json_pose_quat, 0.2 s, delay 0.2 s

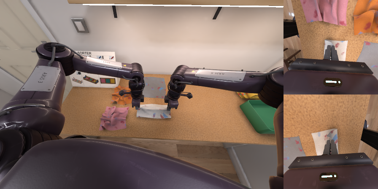R 466 -82 86, -12 -2 -99, -97 -20 13, 2. L 419 131 86, -13 -2 -99, 97 20 -13, 2. Base. Camera 127 19 667, 57 15 -81, 26 -97 0
{"right": {"position": [0.466, -0.082, 0.086], "rotation": [0.048, 0.773, -0.631, -0.041], "gripper": 0.002}, "left": {"position": [0.419, 0.131, 0.086], "rotation": [0.043, -0.631, -0.773, 0.050], "gripper": 0.002}, "base": [0.000, 0.000, 0.000]}

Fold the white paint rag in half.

{"right": {"position": [0.495, -0.076, 0.059], "rotation": [0.067, 0.772, -0.629, -0.055], "gripper": 0.004}, "left": {"position": [0.443, 0.136, 0.058], "rotation": [0.054, -0.630, -0.772, 0.066], "gripper": 0.005}}
